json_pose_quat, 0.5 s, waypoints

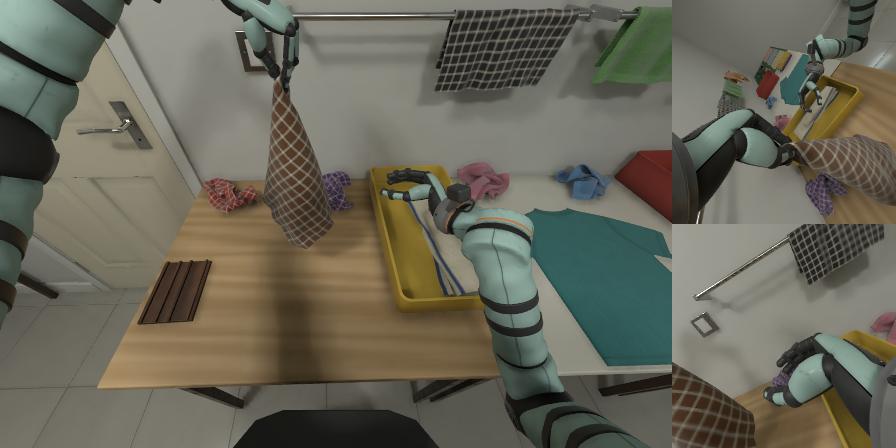R 517 -103 261, 40 88 -26, 91 -42 0, 31, tips 13 17 105, 18 61 106, 3 61 105. L 554 81 431, 19 0 -98, -3 100 0, 0, tips 14 -40 103, 19 -45 106, 4 -35 104. Base. Head 0 40. Camera 148 0 558, 67 0 -74, 0 -100 0
{"right": {"position": [0.517, -0.103, 0.261], "rotation": [0.327, -0.667, -0.430, -0.512], "gripper": 0.031, "thumb": [0.013, 0.017, 0.105], "index": [0.018, 0.061, 0.106], "middle": [0.003, 0.061, 0.105]}, "left": {"position": [0.554, 0.081, 0.431], "rotation": [0.094, -0.017, 0.995, 0.001], "gripper": 0.000, "thumb": [0.014, -0.040, 0.103], "index": [0.019, -0.045, 0.106], "middle": [0.004, -0.035, 0.104]}, "base": [0.000, 0.000, 0.000], "head": [-0.001, 0.701]}

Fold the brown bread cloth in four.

{"right": {"position": [0.517, -0.104, 0.261], "thumb": [0.012, 0.017, 0.105], "middle": [0.003, 0.062, 0.105]}, "left": {"position": [0.549, 0.078, 0.432], "rotation": [0.087, 0.088, 0.992, -0.006], "thumb": [0.017, -0.068, 0.085], "index": [0.015, -0.018, 0.092], "middle": [0.005, -0.027, 0.097]}}
